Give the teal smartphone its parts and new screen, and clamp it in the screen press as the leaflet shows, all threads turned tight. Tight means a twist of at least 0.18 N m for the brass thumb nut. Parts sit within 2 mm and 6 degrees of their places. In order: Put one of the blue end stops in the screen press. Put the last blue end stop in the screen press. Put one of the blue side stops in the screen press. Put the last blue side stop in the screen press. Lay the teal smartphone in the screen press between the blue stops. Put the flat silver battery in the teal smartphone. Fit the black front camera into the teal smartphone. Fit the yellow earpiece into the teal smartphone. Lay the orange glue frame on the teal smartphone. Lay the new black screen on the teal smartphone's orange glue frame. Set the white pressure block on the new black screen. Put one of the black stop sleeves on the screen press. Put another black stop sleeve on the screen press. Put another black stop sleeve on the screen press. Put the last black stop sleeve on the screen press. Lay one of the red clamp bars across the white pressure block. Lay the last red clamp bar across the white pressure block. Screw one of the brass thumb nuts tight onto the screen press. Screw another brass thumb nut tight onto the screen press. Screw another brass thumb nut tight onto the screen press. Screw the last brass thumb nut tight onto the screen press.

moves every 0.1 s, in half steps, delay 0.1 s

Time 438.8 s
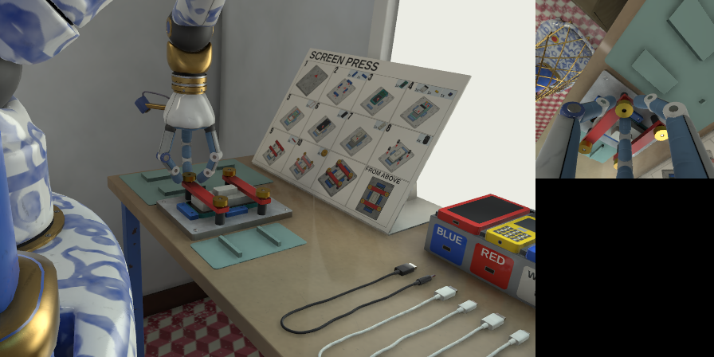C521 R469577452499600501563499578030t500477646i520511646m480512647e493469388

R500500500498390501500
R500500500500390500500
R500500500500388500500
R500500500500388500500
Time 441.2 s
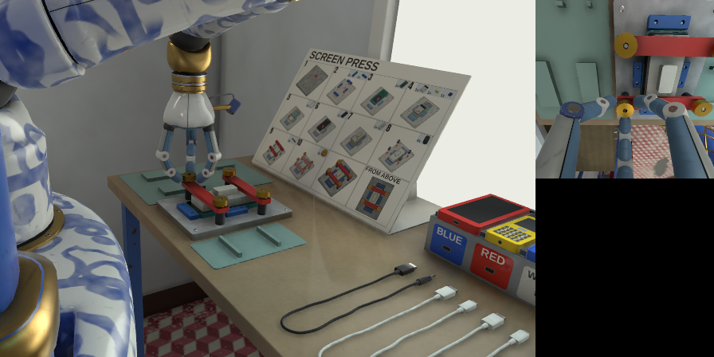C521 R469577452500600500510500401028t500478646i519511646m481511647e507489384

R500500500500516500500t500505500i496498500m504497500
R499500502500534500500t500505500i496498500m500500499
R499500502500558500500t500501500i499499500m502498499
R500500500500584500500t500505497i492496496m508494496
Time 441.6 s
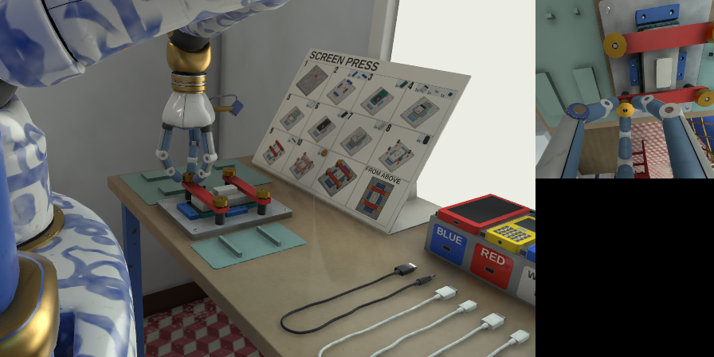C521 R469577452500600500490500401022t500483647i517509647m483511647e506488384

R499500498499604498500t500508495i486493492m514492493
R499500498499614498500t500512494i482492490m517491491
R500500500500616500500m516492492
R500498500500616500500
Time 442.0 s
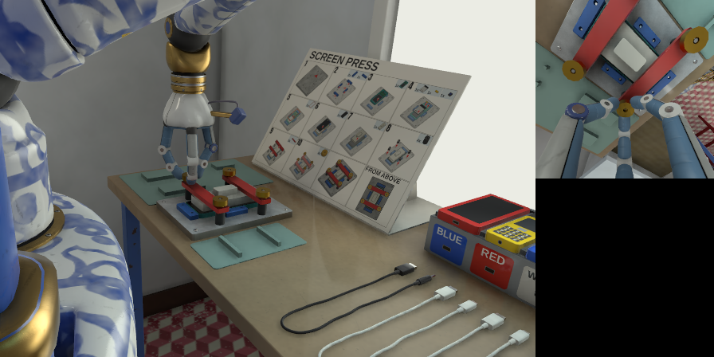C521 R469578452501600500424500435019t500483646i516508646m485508646e503483386

R500498500500616500500e485476505
R500498500500614500500m515493492
R499498498500614500500
R498500501500616500500
